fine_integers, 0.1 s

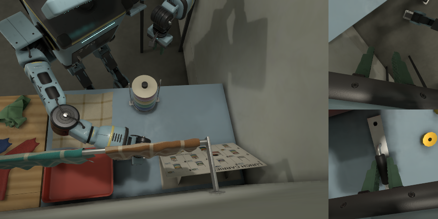R 613 -206 42, -12 -15 -98, -78 62 1, 15. L 332 206 251, 0 0 -100, -99 -13 0, 34. Base. Camera 762 -284 1106, -20 32 -93, 69 72 10
61324,-20621,4206,12909,-26666,1178,1511,33201,20592,25077,-23618,20667,29,3394,0,0,0

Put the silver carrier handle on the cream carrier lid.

61324,-20621,4605,12912,-26661,1179,0,33203,20591,25075,-23614,20663,12,3394,0,11,0
